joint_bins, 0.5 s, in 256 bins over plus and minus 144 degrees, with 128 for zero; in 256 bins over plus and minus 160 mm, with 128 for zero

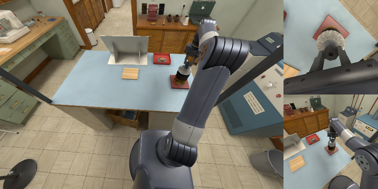R joints 14 43 50 0 88 -160, 600 -138 1054, -1 1 -100, -56 -83 0, 38. Torso joints 478. Base. Head 4 56. Camera 12 158 1492, 56 4 -83, 7 -100 0

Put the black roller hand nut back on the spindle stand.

128 128 128 128 128 128 65 128 128 128 128 128 128
